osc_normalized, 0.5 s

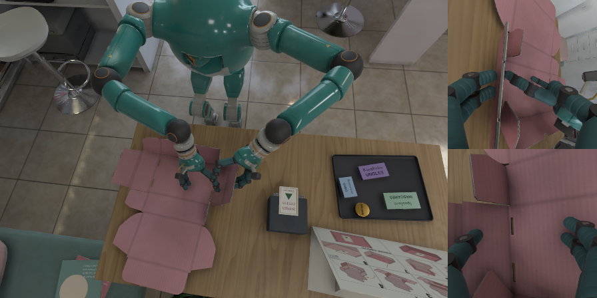R 661 91 45, 48 27 -84, -4 -94 -33, 105, tips 0 -62 145, 12 61 147, -12 60 147. L 645 174 122, 52 -59 -62, -2 -74 68, 66, tips 0 42 142, 12 -40 143, -12 -42 142. Base. Camera 832 247 891, -35 -11 -93, -17 98 -5

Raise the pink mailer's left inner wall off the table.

[0.000, 0.000, 0.000, 0.000, 0.000, 0.000, -0.71, 0.000, 0.000, 0.000, 0.000, 0.000, 0.000, 0.000, 0.007, -0.007, 0.001, -0.068, 0.051, -0.478, 0.014, 0.015, -0.03, 0.000, 0.000, 0.000, 0.000, -0.012, 0.000, 0.000, 0.000, 0.000, 0.000, 0.000, 0.000]
